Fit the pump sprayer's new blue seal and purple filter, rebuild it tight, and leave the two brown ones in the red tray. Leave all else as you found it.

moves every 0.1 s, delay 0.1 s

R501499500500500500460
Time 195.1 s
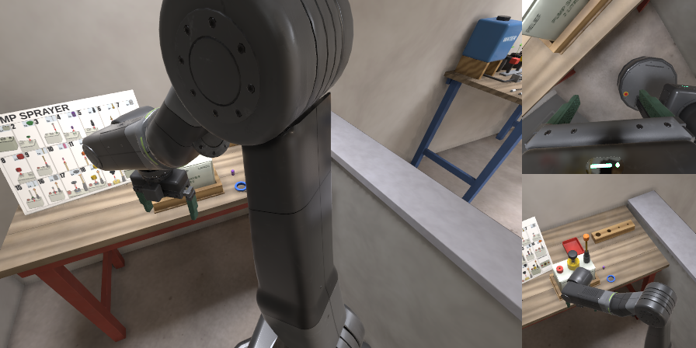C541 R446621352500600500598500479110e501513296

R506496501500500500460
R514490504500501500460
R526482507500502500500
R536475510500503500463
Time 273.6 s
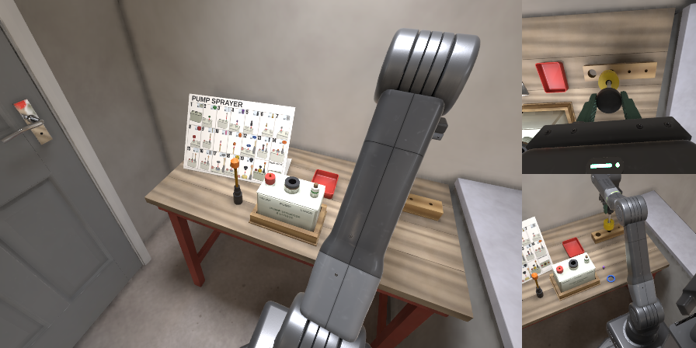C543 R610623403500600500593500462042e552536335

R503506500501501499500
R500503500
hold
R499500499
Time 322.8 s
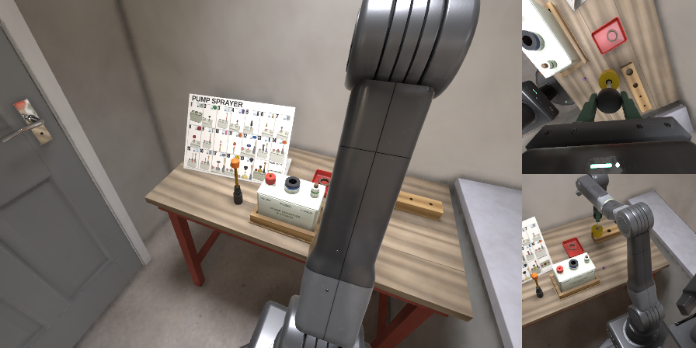C543 R576606397501600500566499575042e533522317

R458486491500451500500
R458485491500451500500
R457485490500452500500
R457485490500452501500
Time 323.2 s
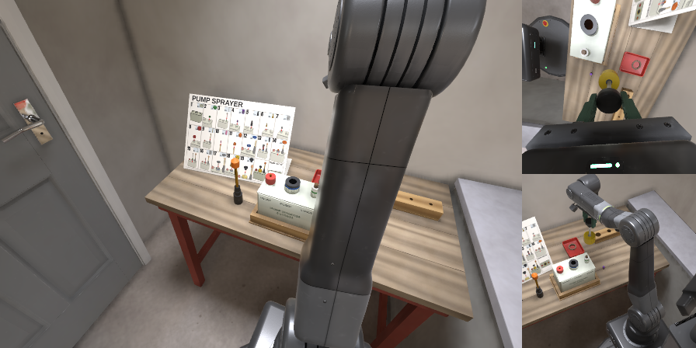C543 R557599393501600500497500600042e526518308

R457485490500452501500
R456485491500454501500
R456486490500459500500
R460490491500471500500
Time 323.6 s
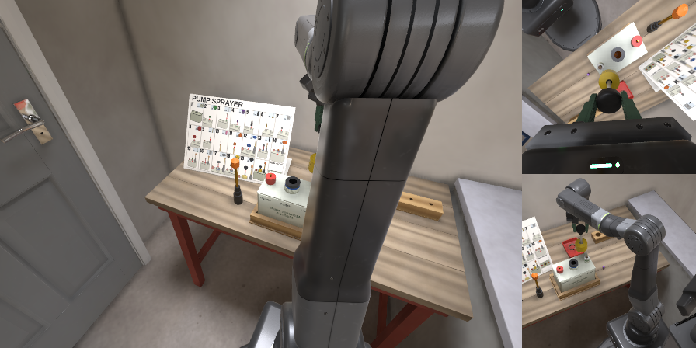C543 R538593389500600500431500572042e521516299

R465496492500482501500
R478503495500491501500
R490508497
R497508499
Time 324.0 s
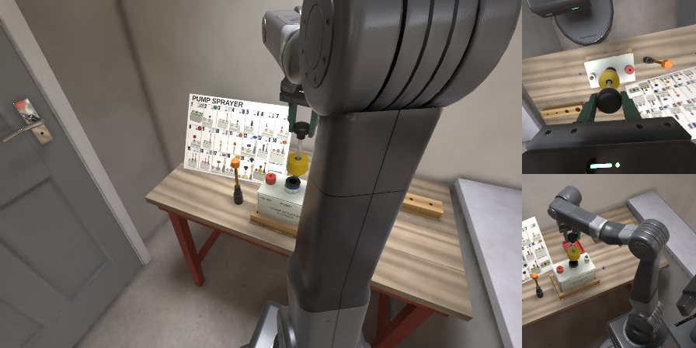C543 R523591386500600500412500547042e519515295

R499504500
R500501499
R501500499
hold
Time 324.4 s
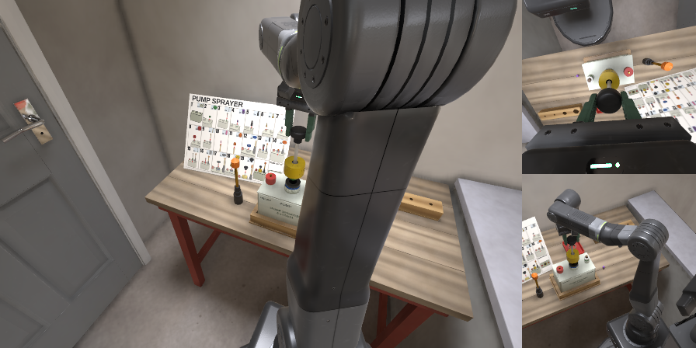C543 R522594385500600500412500547042e519516295

hold
hold
hold
hold
R501500499
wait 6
R500504500
R500507500
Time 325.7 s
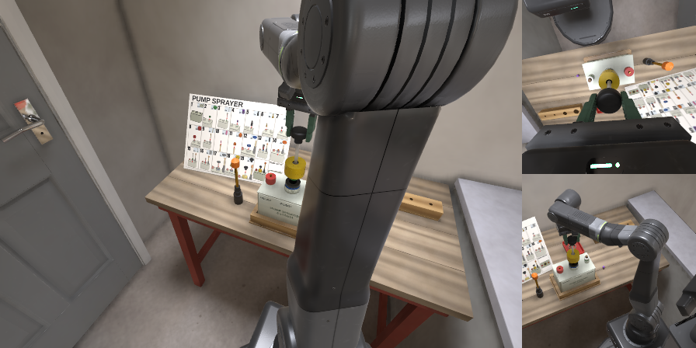C543 R522594385500600500412500547042e519516295

R500506500
R500504499
R500504499
R500504499
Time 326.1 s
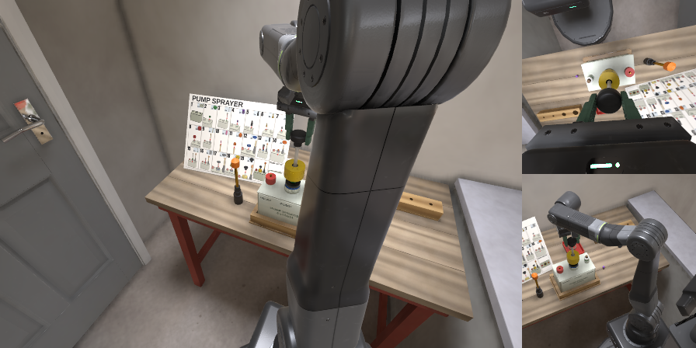C543 R522597386500600500412500547042e519516296

R500503499
hold
hold
hold
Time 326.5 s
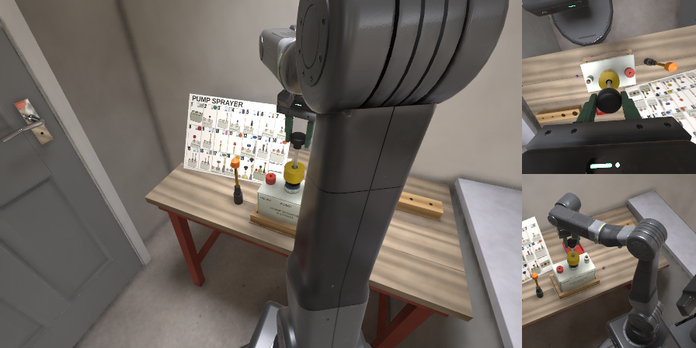C543 R522598386500600500412500547042e519516296

R500505500
R500512500
R500522500
R500531500
R500534500
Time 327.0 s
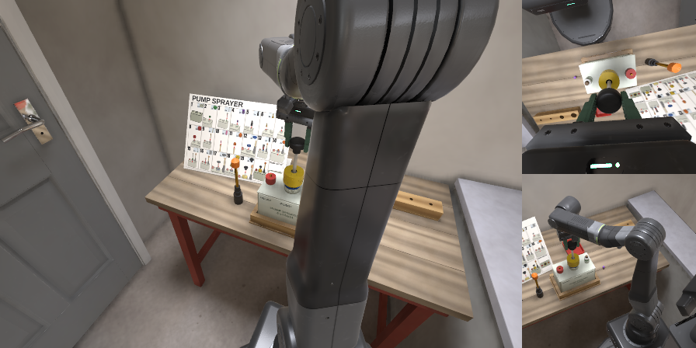C543 R522604386500600500412500547042e518516298

R500530499
R500521499
R500513499
R501507499
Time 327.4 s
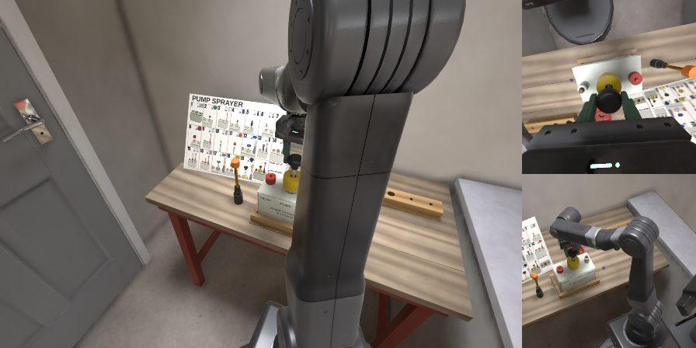C543 R522617386500600500412500547042e518517303

R501504499
hold
R500500499500499500531
hold
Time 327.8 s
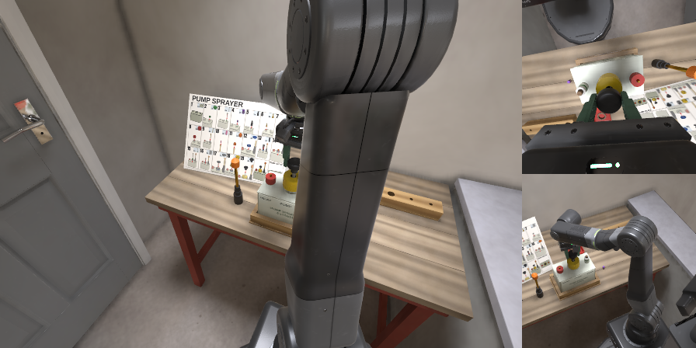C543 R522620386500600500412500547042e518517304

hold
hold
hold
hold
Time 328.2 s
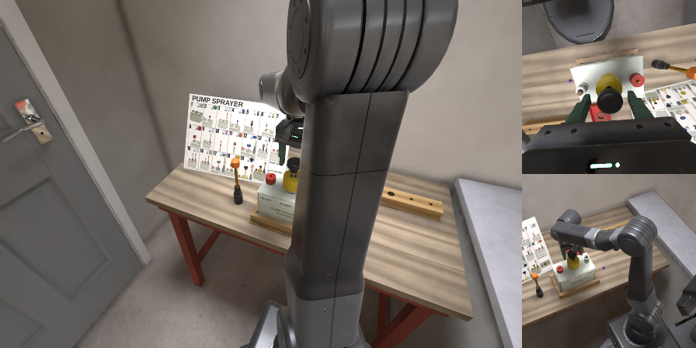C543 R522620386500600500411500546073e518517304

hold
hold
R500510499
R500520499
R500522499
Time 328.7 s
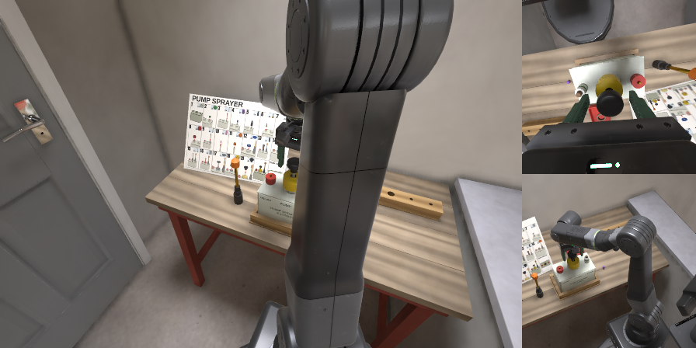C543 R522623386500600500411500546073e517518305

R500519499
R500512499
R500506499
R500502499
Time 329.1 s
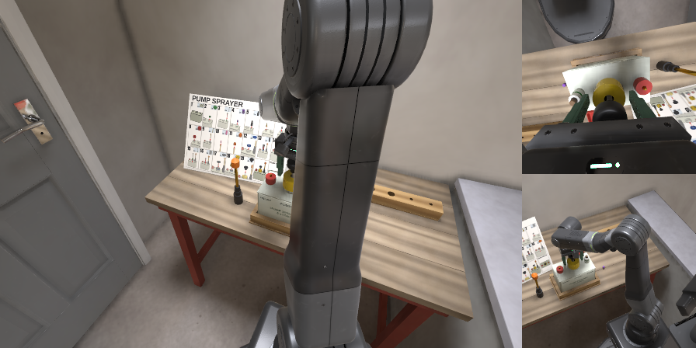C543 R522630386500600500411500546073e517519309

hold
R500500499
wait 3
R500499499500501500500
R500498499500501500460
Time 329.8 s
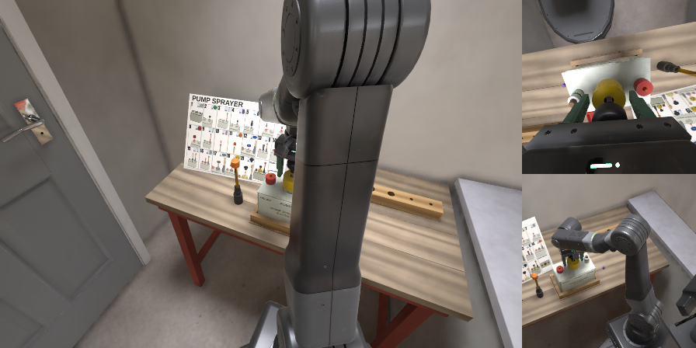C543 R522631385500600500411500546073e517519310

R500498499500500500460
R500499499500500500460
R500500499500500500460
R500500499500500500490
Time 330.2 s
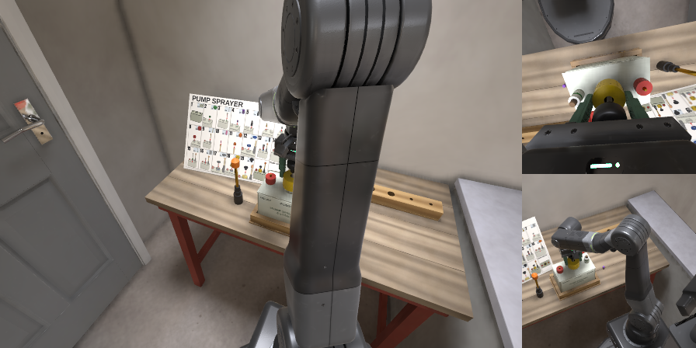C543 R522630385500600500412500547057e517519309

R500500499500500500490
R500500499500504500490
R500500499500523500500
R500500499500544500500
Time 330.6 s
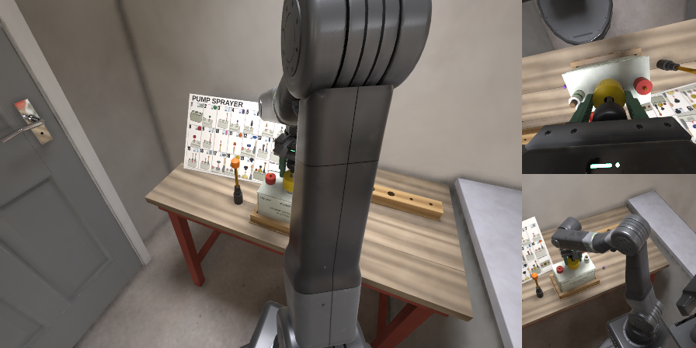C543 R521630385500600500415500553057e517519309

R501500499500553500500
R501500499500554500500
R500500499500554500500
R500500499500555500500
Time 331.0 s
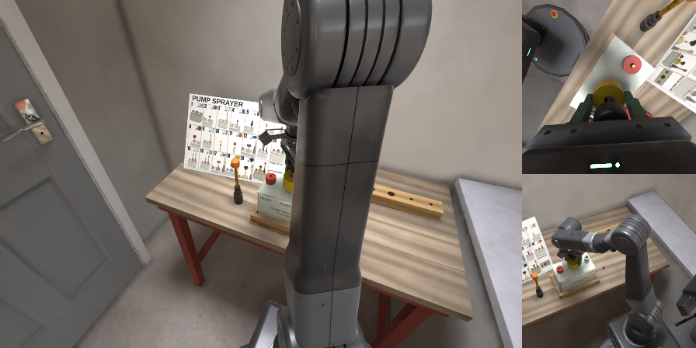C543 R522630385500600500479500598057e517519309

R500500499500555500500
R500500499500554500500
R500500499500554500500
R500500499500555500500
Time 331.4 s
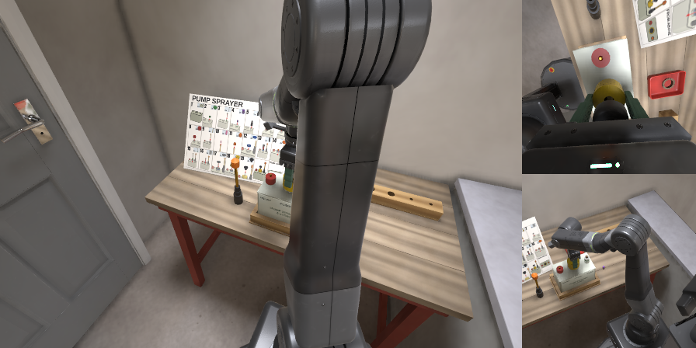C543 R522630385500600500558500581057e517519309

R500500499500555500500
R500500499500554500500
R500500499500554500500
R500500499500555500500
